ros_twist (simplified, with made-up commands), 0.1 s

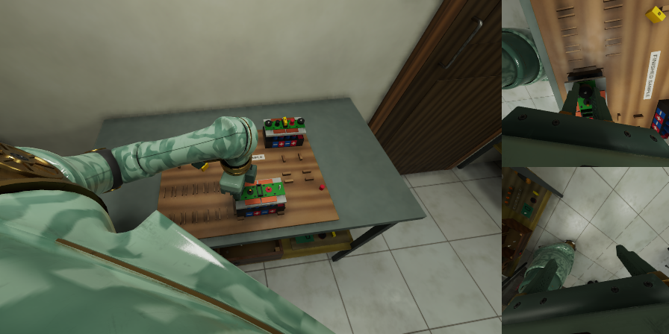R 356 -434 144, 0 0 -100, 0 -100 0, 110. L 335 214 103, 0 0 -100, 95 32 0, 24. Base. Head 32 55. Camera 119 39 607, 49 31 -82, 54 -84 0

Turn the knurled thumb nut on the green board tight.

right_twist: {linear: {x: 0.000, y: 0.000, z: 0.000}, angular: {x: 0.00, y: 0.00, z: 0.00}}
right_gripper: {position: 0.110}
left_twist: {linear: {x: 0.000, y: 0.000, z: 0.000}, angular: {x: 0.01, y: 0.00, z: -0.44}}
left_gripper: {position: 0.000}
cmd_vel: {linear: {x: 0.000, y: 0.000}, angular: {z: 0.00}}
head: {pan: 0.00, tilt: 0.00}
